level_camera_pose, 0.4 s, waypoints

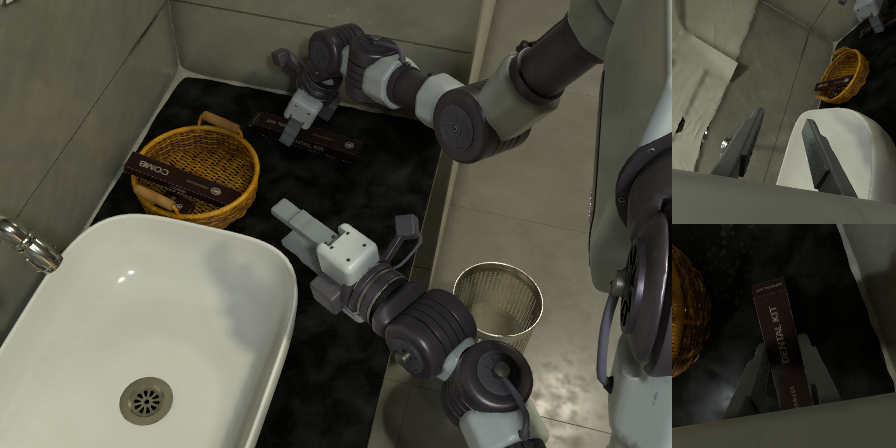R -60 962 1000, -35 93 14, 38 1 92, 36. L -46 707 585, -69 9 71, 17 99 4, 50. Camera 968, 2 77 64, 100 -2 0
R485740500465593514538501592036 L489677396431509571517599504050

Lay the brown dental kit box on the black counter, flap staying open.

R485741500465592514538501592053 L489677396431509571517599503050
